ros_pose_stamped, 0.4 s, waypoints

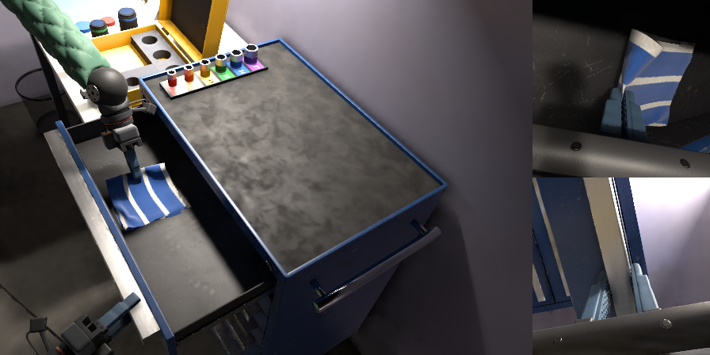R 386 -22 916, 87 50 0, 0 0 100, 24. L 446 327 884, 11 -47 -88, 20 -85 48, 3. Base. Camera 425 -411 1688, 30 59 -75, 93 -35 9
right_pose: {position: {x: 0.3857, y: -0.0224, z: 0.9160}, orientation: {x: 0.354, y: 0.612, z: 0.613, w: 0.354}}
right_gripper: {position: 0.0239}
left_pose: {position: {x: 0.4457, y: 0.3270, z: 0.8844}, orientation: {x: 0.962, y: 0.110, z: 0.028, w: 0.248}}
left_gripper: {position: 0.0032}
base: {forward: 0.0000, left: 0.0000, turn_left: 0.000}

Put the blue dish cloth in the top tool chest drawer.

right_pose: {position: {x: 0.3855, y: -0.0220, z: 0.9160}, orientation: {x: 0.354, y: 0.612, z: 0.612, w: 0.354}}
right_gripper: {position: 0.0124}
left_pose: {position: {x: 0.4417, y: 0.3443, z: 0.8795}, orientation: {x: 0.957, y: 0.108, z: 0.032, w: 0.269}}
left_gripper: {position: 0.0000}
